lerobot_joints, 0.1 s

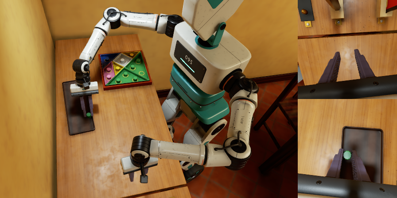R joints 91 42 -111 78 -68 52 136, 572 -187 34, 14 38 -91, 94 -33 0, 23. L joints 97 40 -100 81 -84 86 -64, 540 250 118, 0 0 -100, 97 -24 0, 40. Torso joints 365. Base. Camera 763 540 1096, -38 -49 -79, -84 53 8
{"right_j1.pos": 91.3, "right_j2.pos": 41.8, "right_j3.pos": -110.8, "right_j4.pos": 78.3, "right_j5.pos": -67.7, "right_j6.pos": 52.1, "right_j7.pos": 136.2, "right_grip.pos": 18, "left_j1.pos": 97.0, "left_j2.pos": 40.4, "left_j3.pos": -99.7, "left_j4.pos": 81.0, "left_j5.pos": -84.1, "left_j6.pos": 85.8, "left_j7.pos": -63.9, "left_grip.pos": 31, "t1.pos": 365.2, "forward.pos": 0.0, "left.pos": 0.0, "turn_left.pos": 0.0}

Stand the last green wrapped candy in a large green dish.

{"right_j1.pos": 94.3, "right_j2.pos": 43.4, "right_j3.pos": -110.1, "right_j4.pos": 80.8, "right_j5.pos": -67.3, "right_j6.pos": 55.0, "right_j7.pos": 136.7, "right_grip.pos": 0, "left_j1.pos": 97.1, "left_j2.pos": 40.4, "left_j3.pos": -99.7, "left_j4.pos": 81.1, "left_j5.pos": -84.1, "left_j6.pos": 85.8, "left_j7.pos": -63.8, "left_grip.pos": 31, "t1.pos": 365.2, "forward.pos": 0.0, "left.pos": 0.0, "turn_left.pos": 0.0}
